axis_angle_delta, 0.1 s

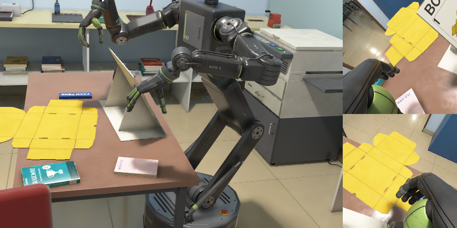R 507 -131 307, -19 38 -91, 94 -19 -27, 43, tips 15 19 124, 21 76 125, 4 77 126, -12 78 122, -27 80 110. L 474 353 194, 0 0 -100, -82 57 0, 96, tips 15 12 123, 21 -106 124, 4 -106 125, -13 -107 122, -28 -104 102. Base. Camera 1054 1533 762, -45 -79 -40, -88 47 8

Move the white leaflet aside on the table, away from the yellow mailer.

right position: -1.3 4.3 -0.2; rotation: 0.88 0.36 -0.31 1.6; gripper: 4.6; thumb: 0.0 -0.2 0.0; index: 0.0 0.1 0.0; middle: 0.0 0.0 0.0; ring: 0.0 0.0 0.0
left position: 0.0 -0.1 0.1; rotation: 0.66 0.10 -0.74 0.7
